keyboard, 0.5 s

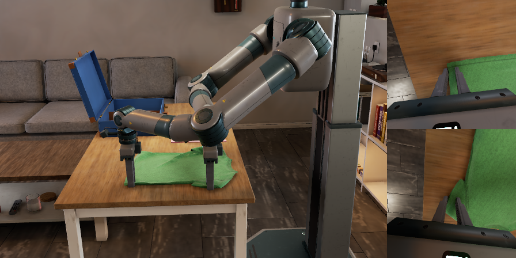R 43 685 1413, 0 100 9, -2 -9 100, 25. L -248 687 1451, 0 100 6, -3 -6 100, 22. Base. Camera 701, -1 32 95, 100 2 0

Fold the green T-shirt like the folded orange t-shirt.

R> a1 w8 x18 L> w8 x16
